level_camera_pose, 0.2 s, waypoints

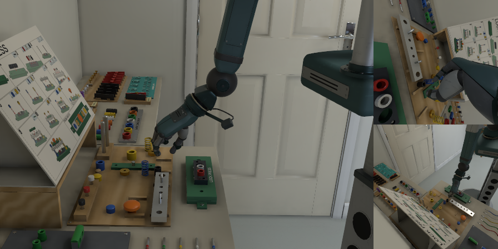R -43 481 1014, -20 92 34, -89 -2 -46, 14, tips 15 26 124, 15 66 125, 6 43 74. Base. Camera 558, 1 37 93, 100 -3 0
R489620504480592534411498454014t500500500i500500500m500500500 B500500500

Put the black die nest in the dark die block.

R486622504477590538414499449014t500500501i500501500m500500501
